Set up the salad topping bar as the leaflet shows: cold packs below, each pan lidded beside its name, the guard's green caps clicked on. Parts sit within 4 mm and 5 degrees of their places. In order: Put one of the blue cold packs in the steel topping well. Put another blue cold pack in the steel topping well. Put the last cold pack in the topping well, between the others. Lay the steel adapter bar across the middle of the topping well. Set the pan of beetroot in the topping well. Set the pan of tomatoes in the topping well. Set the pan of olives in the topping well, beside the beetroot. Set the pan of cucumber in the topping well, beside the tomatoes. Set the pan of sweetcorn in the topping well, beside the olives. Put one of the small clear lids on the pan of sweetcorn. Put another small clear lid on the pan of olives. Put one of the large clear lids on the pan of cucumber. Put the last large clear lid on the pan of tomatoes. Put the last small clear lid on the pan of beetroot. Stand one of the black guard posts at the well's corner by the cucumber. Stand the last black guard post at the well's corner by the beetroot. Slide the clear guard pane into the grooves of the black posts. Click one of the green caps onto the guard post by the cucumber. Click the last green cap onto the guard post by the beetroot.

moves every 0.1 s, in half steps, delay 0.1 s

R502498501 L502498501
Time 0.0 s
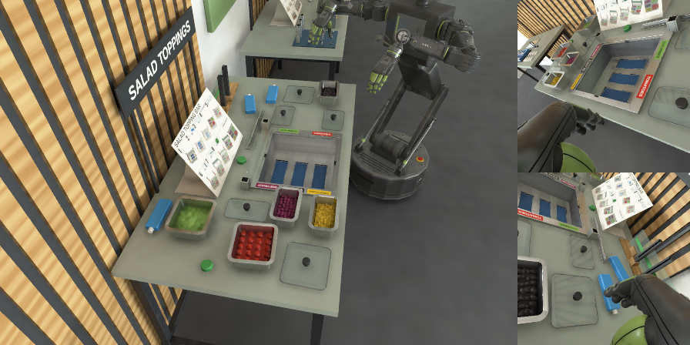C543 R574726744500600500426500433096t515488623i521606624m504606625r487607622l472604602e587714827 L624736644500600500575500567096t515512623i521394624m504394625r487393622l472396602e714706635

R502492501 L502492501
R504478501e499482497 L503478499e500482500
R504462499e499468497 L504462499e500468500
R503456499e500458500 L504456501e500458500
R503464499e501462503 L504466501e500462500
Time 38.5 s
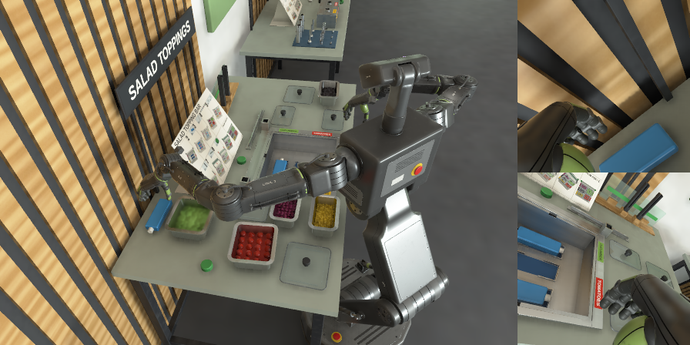C543 R594748595502600499417503556064t515507624i521586625m504586626r487586621l472588609e690707580 L390762506501600500597499475072t515497624i521410626m504410625r488409622l473408608e466707443

R578440537501522503500 L498500499499498502500
R572442531501522503500 L503498499
R562446523502520501500
R546458513502516501500
R532470506500512500500
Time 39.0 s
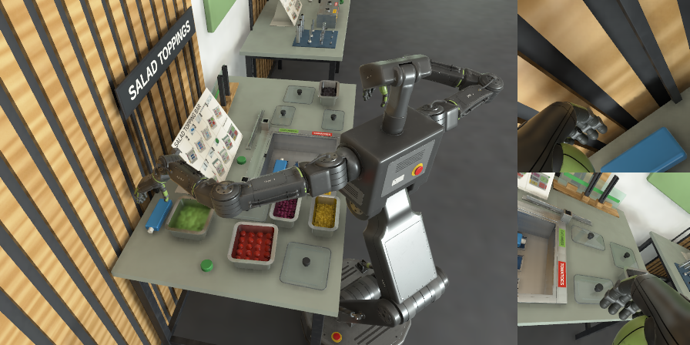C543 R613732605500600500430500572064t515507624i521586625m504586626r487586621l472588609e702699566 L388763505500600500598500478072t515497624i521410626m504410625r488409622l473408608e466707446

R518484504500508500500
hold
R503498499
hold
L503500499
L499518502
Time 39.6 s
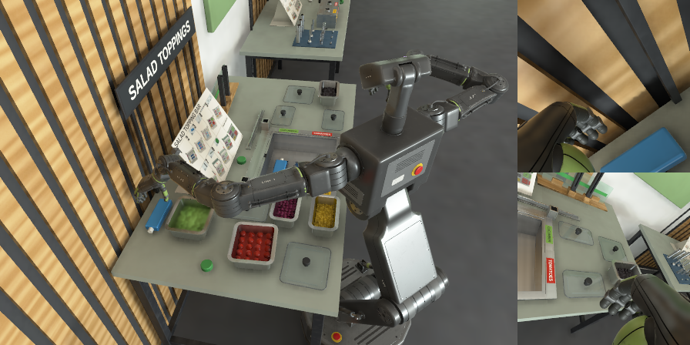C543 R617728606500600500435500576064t515507624i521586625m504586626r487586621l472588609e704698563 L387763506500600500598500478072t515497624i521410626m504410625r488409622l473408608e466707446

L497538503
L496558505
L496568505502500501500
L497566503
L500558500
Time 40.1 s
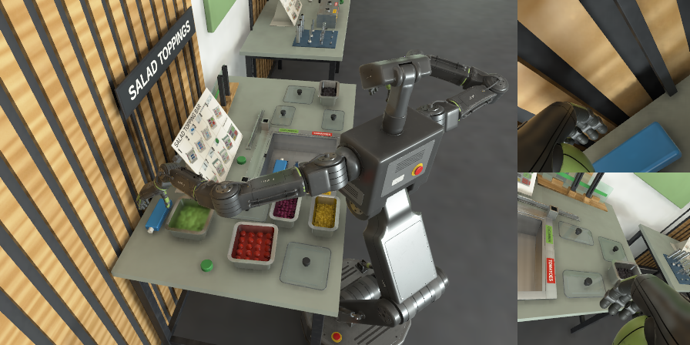C543 R617728606500600500435500576064t515507624i521586625m504586626r487586621l472588609e704698563 L386775507500600500598500478072t515497624i521410626m504410625r488409622l473408608e465711450

L502544501
L501530498
L503514499
hold
hold
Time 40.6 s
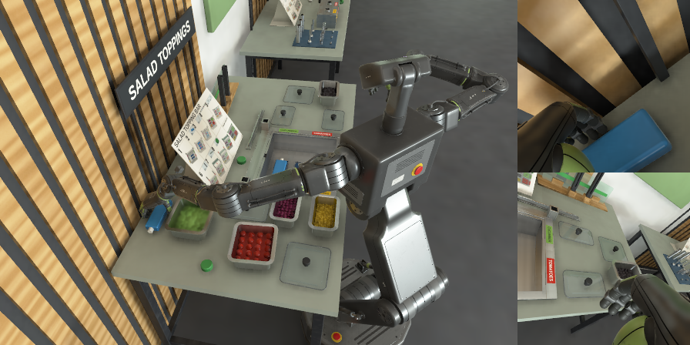C543 R617728606500600500435500576064t515507624i521586625m504586626r487586621l472588609e704698563 L386787507500600501598500478072t515497624i521410626m504410625r488409622l473408608e465716453

hold
Lt500488500i500510500m500512500r500512500l500514501
hold
Lt500489500i500509500m500512500r500512500l500513500
Lt500501500i500501500m500501500r500505500l500502500
Lt501488499i500504499m500502499r500502500
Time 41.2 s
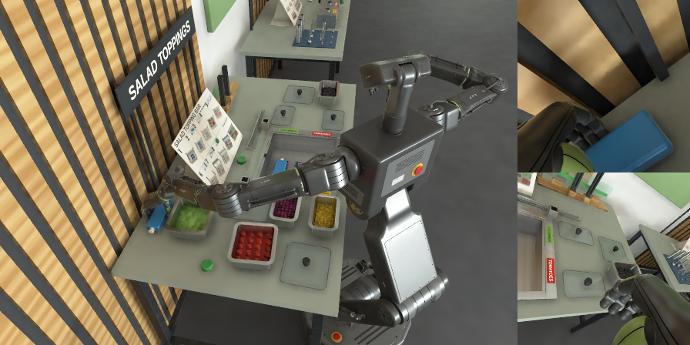C543 R617728606500600500435500576064t515507624i521586625m504586626r487586621l472588609e704698563 L386787507500600500598500478053t515488625i521420626m504421626r488421622l473422609e465716453

Lt502473495i500511498m500506498r500503499
Lt503463491i499517497m500510498r500505499
Lt502466491m500510498
L501488498t502464489i500521496m500514497l500504500
L503470499i500522496r501506499
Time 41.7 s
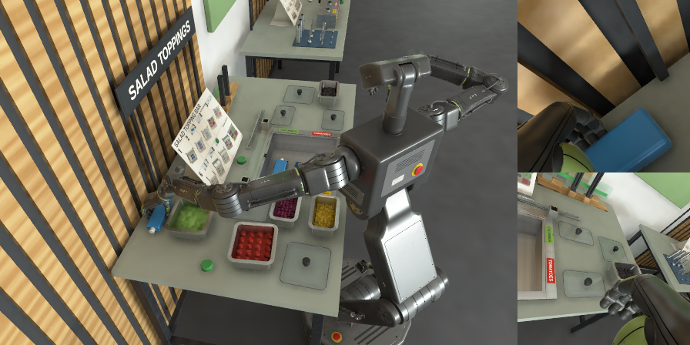C543 R617728606500600500435500576064t515507624i521586625m504586626r487586621l472588609e704698563 L386787507500600500598500478049t516484624i520420625m504420625r487421621l473421610e465716453

L504448499500504500500m501514497
L510430501500510500500t501464490
L522422499500518500500
L535418501500528500500
L545420505500536500500t500466490i500519496m500512497
